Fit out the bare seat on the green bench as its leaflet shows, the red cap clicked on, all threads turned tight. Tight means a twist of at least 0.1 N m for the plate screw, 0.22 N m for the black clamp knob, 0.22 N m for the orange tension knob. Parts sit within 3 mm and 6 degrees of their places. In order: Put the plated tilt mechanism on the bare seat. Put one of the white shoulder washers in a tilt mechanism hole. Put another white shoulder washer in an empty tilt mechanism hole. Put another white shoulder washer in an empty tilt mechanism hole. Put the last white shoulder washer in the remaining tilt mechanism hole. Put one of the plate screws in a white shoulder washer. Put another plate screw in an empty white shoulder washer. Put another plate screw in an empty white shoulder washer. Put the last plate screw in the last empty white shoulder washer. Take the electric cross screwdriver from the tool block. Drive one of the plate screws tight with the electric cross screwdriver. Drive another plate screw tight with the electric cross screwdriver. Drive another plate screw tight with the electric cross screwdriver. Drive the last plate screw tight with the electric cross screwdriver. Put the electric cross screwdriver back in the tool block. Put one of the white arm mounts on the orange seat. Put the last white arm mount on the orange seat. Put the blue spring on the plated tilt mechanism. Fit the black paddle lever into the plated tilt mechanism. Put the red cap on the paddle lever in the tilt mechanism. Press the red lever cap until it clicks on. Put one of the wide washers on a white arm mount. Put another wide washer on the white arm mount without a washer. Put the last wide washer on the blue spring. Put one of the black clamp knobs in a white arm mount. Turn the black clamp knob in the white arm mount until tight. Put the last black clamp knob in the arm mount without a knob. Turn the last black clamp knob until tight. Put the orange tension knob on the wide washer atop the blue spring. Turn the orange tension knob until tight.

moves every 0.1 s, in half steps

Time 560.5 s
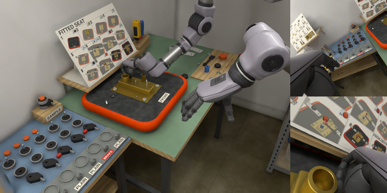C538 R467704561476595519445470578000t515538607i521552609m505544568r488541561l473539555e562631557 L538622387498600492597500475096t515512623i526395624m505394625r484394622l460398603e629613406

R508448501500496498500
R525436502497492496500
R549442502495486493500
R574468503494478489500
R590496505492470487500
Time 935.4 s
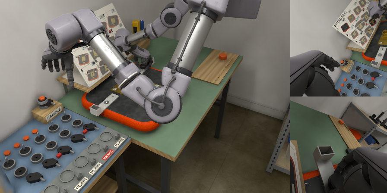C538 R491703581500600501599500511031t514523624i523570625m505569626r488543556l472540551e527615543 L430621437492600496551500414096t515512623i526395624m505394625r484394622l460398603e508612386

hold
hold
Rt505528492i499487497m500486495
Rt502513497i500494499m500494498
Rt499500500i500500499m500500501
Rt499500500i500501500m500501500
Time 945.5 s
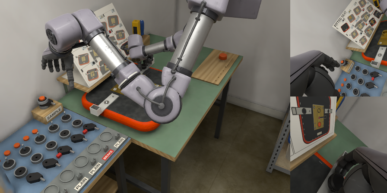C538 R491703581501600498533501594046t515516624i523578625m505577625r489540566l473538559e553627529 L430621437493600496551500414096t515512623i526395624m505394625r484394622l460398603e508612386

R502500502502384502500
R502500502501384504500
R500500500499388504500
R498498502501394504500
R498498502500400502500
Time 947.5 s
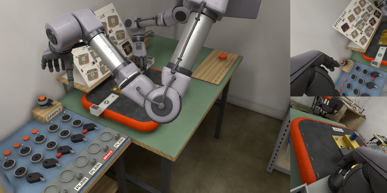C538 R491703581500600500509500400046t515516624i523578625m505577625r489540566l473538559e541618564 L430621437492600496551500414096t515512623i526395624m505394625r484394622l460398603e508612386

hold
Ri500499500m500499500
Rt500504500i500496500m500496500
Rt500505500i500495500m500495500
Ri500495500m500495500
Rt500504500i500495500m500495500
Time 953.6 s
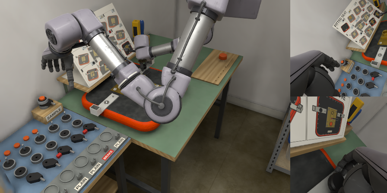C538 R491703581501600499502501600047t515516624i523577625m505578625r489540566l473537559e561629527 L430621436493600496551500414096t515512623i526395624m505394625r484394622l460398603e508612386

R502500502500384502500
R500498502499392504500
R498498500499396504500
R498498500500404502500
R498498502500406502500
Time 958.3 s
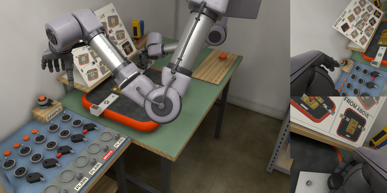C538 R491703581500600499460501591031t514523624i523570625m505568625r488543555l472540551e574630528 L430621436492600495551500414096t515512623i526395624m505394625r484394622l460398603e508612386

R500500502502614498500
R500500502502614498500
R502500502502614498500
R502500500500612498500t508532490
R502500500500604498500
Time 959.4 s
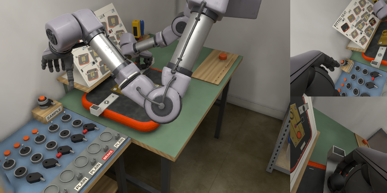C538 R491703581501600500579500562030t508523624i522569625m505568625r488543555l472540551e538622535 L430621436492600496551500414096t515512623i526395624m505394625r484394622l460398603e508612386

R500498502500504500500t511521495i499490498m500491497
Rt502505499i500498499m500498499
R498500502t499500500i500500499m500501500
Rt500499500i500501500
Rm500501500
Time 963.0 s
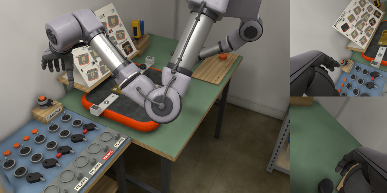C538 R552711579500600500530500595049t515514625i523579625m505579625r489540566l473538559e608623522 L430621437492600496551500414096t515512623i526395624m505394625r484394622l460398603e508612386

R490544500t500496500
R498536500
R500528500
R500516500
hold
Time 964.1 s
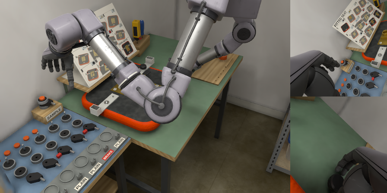C538 R551720579500600500530500595048t515516625i523578625m505579625r489540566l473538559e603626524 L430621437492600496551500414096t515512623i526395624m505394625r484394622l460398603e508612386

Rt500504500i500495500m500495500
Rt500504500i500495500m500495500
Rt500504500i500495500m500495500
Rt500504500i500495500m500495500
Rt500504500i500495500m500495500
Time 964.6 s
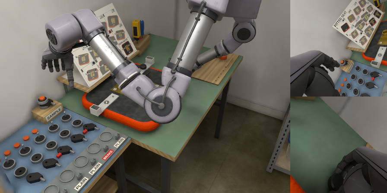C538 R551720579500600500530500595036t515520625i523571625m505571625r489540566l473538559e603626524 L430621437492600496551500414096t515512623i526395624m505394625r484394622l460398603e508612386

Rt500500499i500495500m500495500
Rt500507499i500497499m500497499
Rt501520495i499493498m500493497r500500498l500500498
Rt503532491i499488496m500489495r500500497
Rt503532490i499486496m500486495l500500497
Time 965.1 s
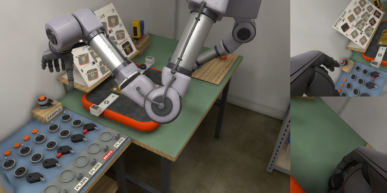C538 R551720579500600500530500595032t515523624i522569625m505570625r489540564l473538557e603626524 L430621437492600496551500414096t515512623i526395624m505394625r484394622l460398603e508612386

Ri499484496m500484494r500500497
Rr500500497l500500498
Rl500500498
Rt504531489r500500497l500500498
hold
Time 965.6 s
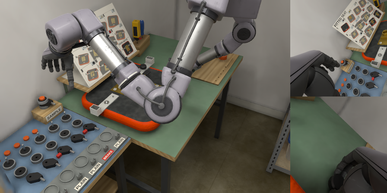C538 R551720579500600500530500595031t514523624i522569625m505570625r489540559l473538554e603626524 L430621437492600496551500414096t515512623i526395624m505394625r484394622l460398603e508612386

R500492500r500501497l500501498
R500480500
R494466501500496500500
R482452503500492500500t505530490r500501498l500501499
R466436506500486500500
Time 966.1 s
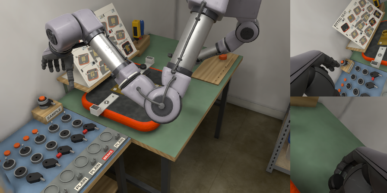C538 R548711580500600500526500597031t515523624i522569625m505570625r488542556l473539552e605624523 L430621437493600496551500414096t515512623i526395624m505394625r484394622l460398603e508612386

R453426508500480500500
R445418510500476500500r500501500l500501499
R441418510500474500500
R437420509500472500500
R435422509500472500500
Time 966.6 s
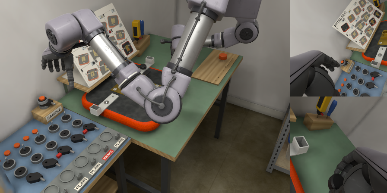C538 R533689582500600500503500600031t516523624i522569625m505570625r488543556l472540551e604625521 L430621437492600496551500414096t515512623i526395624m505394625r484394622l460398603e508612386

R439428511500474500500
R443432512500476502500
R455450508500480500500
R463466506500484500500
R476482504500490500500
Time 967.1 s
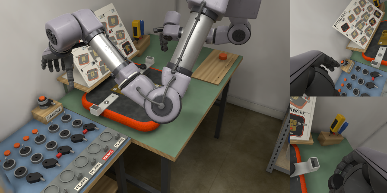C538 R520675585500600500484500599031t516523624i522569625m505570625r488543556l472540551e597627523 L430621437492600496551500414096t515512623i526395624m505394625r484394622l460398603e508612386

hold
R500498500
R500500500
hold
B500501504
B500505514
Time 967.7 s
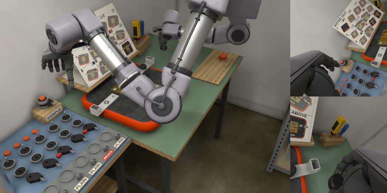C538 R519675585500600500483500598031t516523624i522569625m505570625r488543556l472540551e596627523 L431621436493600496551500414096t515512623i526395624m505394625r484394622l460398603e508612386

B500511528
B500517543
B500521554
B500525563
B500528570
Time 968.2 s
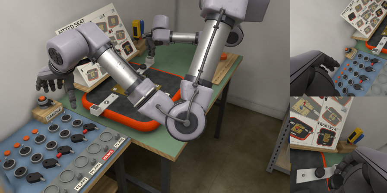C538 R500675566501600500467500594031t516523624i522569625m505570625r488543556l472540551e586627518 L437621405493600495564500423096t515512623i526395624m505394625r484394622l460398603e522612368

Rt502530490i499484495 B500529575
B499528573
B499527569
B500525562
B500521553
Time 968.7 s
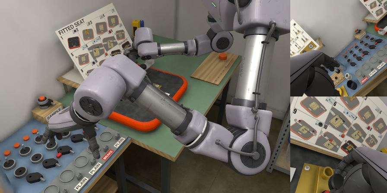C538 R476675530501600500443500582031t514523624i522569625m505570625r488543556l472540551e571627507 L457621358495600493582500443096t515512623i526395624m505394625r484394622l460398603e549612345

B500515539
B500509526
B500504512
hold
hold
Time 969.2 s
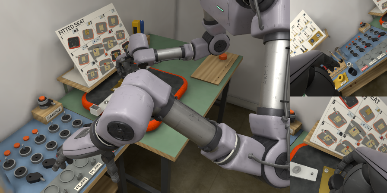C538 R470675518500600500436500577031t514523624i522569625m505570625r488543556l472540551e568627502 L467621345496600493587500450096t515512623i526395624m505394625r484394622l460398603e559612340

hold
Rt505530490
hold
hold
R483514493500492500500
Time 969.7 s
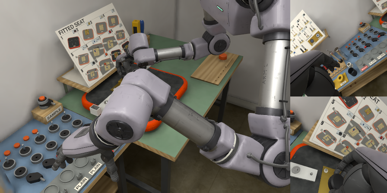C538 R470675518500600500436500577031t515523624i522569625m505570625r488543556l472540551e568627503 L466621345496600492587500450096t515512623i526395624m505394625r484394622l460398603e559612340

R463532486500484500500
R443548477500476500500
R435558475500470500500
R437556474498472502500
R443552477498474502500
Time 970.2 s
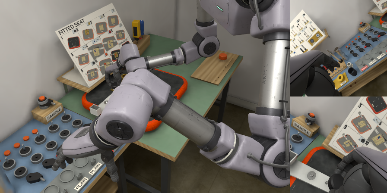C538 R456688512501600500421500562031t515523624i522569625m505570625r488543556l472540551e556630502 L466621345496600492587500450096t515512623i526395624m505394625r484394622l460398603e559612340

R463538484500482502500
R480524491500490502500
R491514495
R494508499498498500500
hold
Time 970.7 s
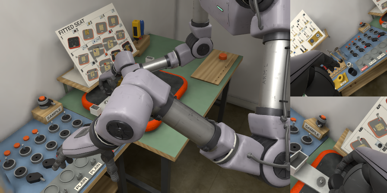C538 R450694510500600500416500554031t515523624i522569625m505570625r488543556l472540551e551630502 L466621345496600492587500450096t515512623i526395624m505394625r484394622l460398603e559612340

hold
hold
R489512486502500500500
R479524473
R479528473
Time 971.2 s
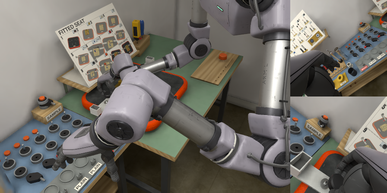C538 R448697507500600500416500554031t515523624i522569625m505570625r488543556l472540551e548630500 L466621345496600492587500450096t515512623i526395624m505394625r484394622l460398603e559612340

R487528486
R495522495
R500512498
R500506500
hold
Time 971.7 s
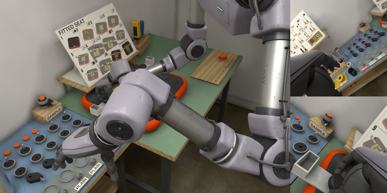C538 R446701506500600500416500554031t515523624i522569625m505570625r488543556l472540551e545630498 L466621345496600492587500450096t515512623i526395624m505394625r484394622l460398603e559612340

R502502500
hold
R502502500500504500500
R500502500500524500500t502530490
R500502500500550500500
R500502500500578500500
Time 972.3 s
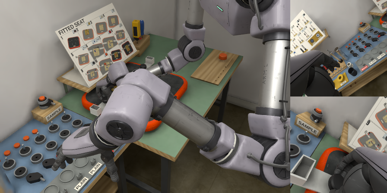C538 R446701506499600500432500573031t514523624i522569625m505570625r488543556l472540551e542630496 L466621345496600492587500450096t515512623i526395624m505394625r484394622l460398603e559612340

R500502502500596498500
R500502502502606498500
R500502502502606498500
R502502502500608500500
R502502502500606498500
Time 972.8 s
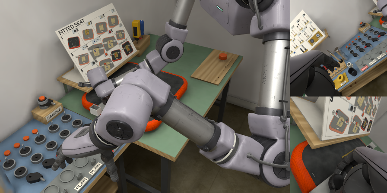C538 R445702506499600500521500598031t514523624i522569625m505570625r488543556l472540551e519626488 L466621345496600492587500450096t515512623i526395624m505394625r484394622l460398603e559612340

R502502502500608498500t505530490
R504502501500604498500
R504500501500588498500
R502500500500562498500
R502500500500534498500
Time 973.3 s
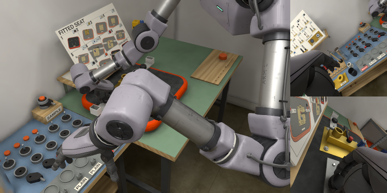C538 R446701507500600501583499556031t514523624i522568625m505570625r488543556l472540551e496615489 L466621345496600492587500450096t515512623i526395624m505394625r484394622l460398603e559612340

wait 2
Rt503524494i499488497m500488496
Rt501508499i500496499m500496499
Rt500499500i500501500m500501500
hold
Ri500501500m500501500
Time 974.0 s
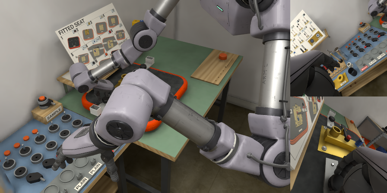C538 R446701507500600501584499554036t515520624i523570625m505571625r488543556l472540551e494614489 L466621345496600492587500450096t515512623i526395624m505394625r484394622l460398603e559612340

Rt500500499i500501500m500501500
Rt500498500i500503500m500503500
Rt500494500i501507500m500507500r500499503l500499502
Rm500505500r500499505l501498505
Rt500497500r500499505l501498506
R500500500500496500500t501500500i500501500r500499505l500499505
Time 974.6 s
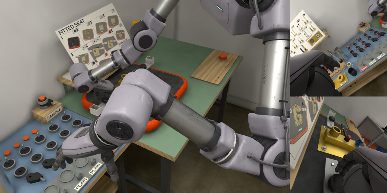C538 R446702507501600501584499555047t515515624i523577625m505577625r488542561l473538556e494614489 L466621345496600492587500450096t515512623i526395624m505394625r484394622l460398603e559612340

R500502500500472500500r500499505l500500503
R500502500500444500500t500501500r500499504l500500502
R502502498500416500500
R502502498500396500500r500499501
R502502498500386500500l500500501
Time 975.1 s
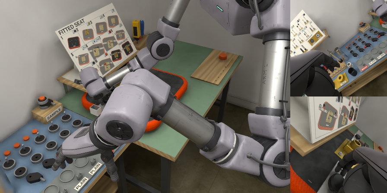C538 R446702506501600500531500595046t515516624i523577625m505577625r489540566l473538559e510622487 L466621345496600492587500450096t515512623i526395624m505394625r484394622l460398603e559612340

R502500498500384500500
R502500498500382502500
R502500500498384502500
R502500502498384502500
R502500502498386502500
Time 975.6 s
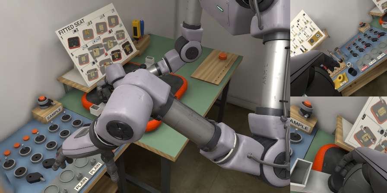C538 R446702506502600500431501573046t515516624i523577625m505577625r489540566l473538560e539630494 L467621345496600493587500450096t515512623i526395624m505394625r484394622l460398603e559612340

R502500502498390502500
R500498502498394502500
R498498502498400502500
R498498500498402502500
R498498500498402500500
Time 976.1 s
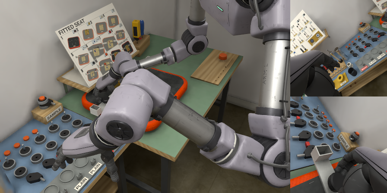C538 R446702506501600501401501487046t515516624i523577625m505577625r489540566l473538560e547630510 L466621345496600493587500450096t515512623i526395624m505394625r484394622l460398603e559612340

R500498500498402500500
R498498500496398501500
R498498498496394499500
R498498498498386498500
R498496498498382498500
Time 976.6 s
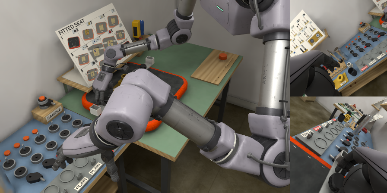C538 R446702506500600502456502410046t515516624i523577625m505577625r489540566l473538560e532626526 L466621345496600492587500450096t515512623i526395624m505394625r484394622l460398603e559612340

R498496500498386498500
R498498500497382496500
R498498498497384496500
R499496496499384496500
R502496498499388496500
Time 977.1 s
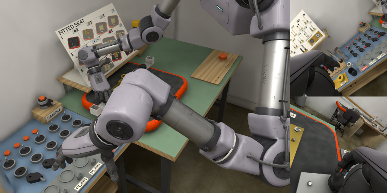C538 R446702506499600500558501418046t515516624i523577625m505577625r489540566l473538560e502618515 L466621345496600492587500450096t515512623i526395624m505394625r484394622l460398603e559612340

R502496498499406496500
R500496498502432498500
R502498500502462498500
hold
hold
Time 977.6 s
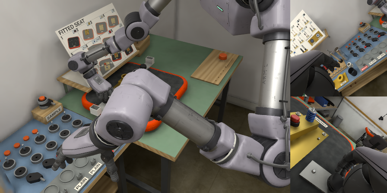C538 R446702506500600500586500450046t515516624i523577625m505577625r489540566l473538560e488610504 L466621345496600492587500450096t515512623i526395624m505394625r484394622l460398603e559612340

hold
Rt500502500i500498500m500498500
Rt500505500i500495500m500495500
Rm500495500
Rt500504500i500495500m500495500
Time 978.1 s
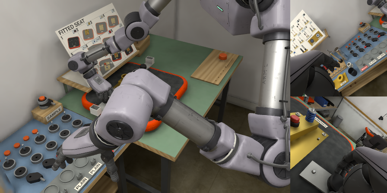C538 R446702506500600500586500449038t515519624i523573625m505572625r489540566l473538560e488609504 L466621345496600492587500450096t515512623i526395624m505394625r484394622l460398603e559612340

Rt500499500i500495500m500495500
Ri500495500m500495500
Ri500495500m500499500
Rt501512498i500496499m500496498r500500499l500500499
Rt502524495i499491497m500490496r500500497l500500497
Rt502525494i499490497
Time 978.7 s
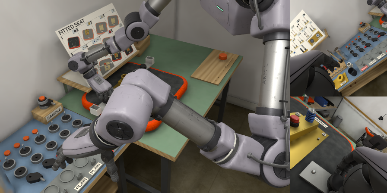C538 R446702506500600500586500449033t515521624i522569625m505569625r489540565l473538559e488609504 L466621345496600492587500450096t515512623i526395624m505394625r484394622l460398603e559612340

R500500500500504500500t502521495r500500497
R500500500500528500500t502522494i499488497m500489496r500500497l500500498
R500500500500556502500t502521495l500500498
R500500500500584502500r500500497l500500498
R498500500500604500500t502524494i499487497m500487496r500501497l500500498
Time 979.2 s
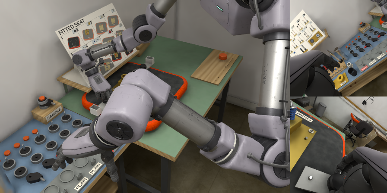C538 R446702506500600501561501421032t515521624i522568625m505569625r489540560l473538555e498616512 L466621345496600493587500450096t515512623i526395624m505394625r484394622l460398603e559612340

R498500502500614500500t503528492i499486496m500486495l500501498
R498500502498616502500t503531490i499484495m500485494r500501498l500501498
R500500502498616502500r500501498l500501498
R500500502500618502500l500501498
R500502502500616502500t505530490r500501499
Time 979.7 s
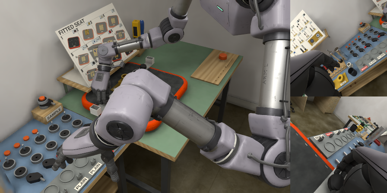C538 R446702506502600501461502408031t513522624i522568625m505569625r488542556l472539552e527625526 L466621345496600493587500450096t515512623i526395624m505394625r484394622l460398603e559612340

R500502502501616504500
R501500504501608504500
R501500504500604502500
R502500502502600502500
R502500502504596501500
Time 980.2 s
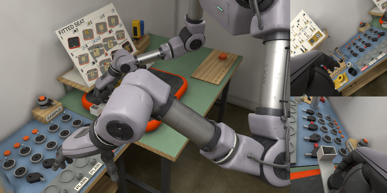C538 R446702506501600499401501483031t515523624i522569625m505569625r488542556l472540551e546630513 L466621345496600492587500450096t515512623i526395624m505394625r484394622l460398603e559612340

R502502502502598502500
R502502502502600502500
R502500500504606499500
R502502500504610499500
R502502500502614500500
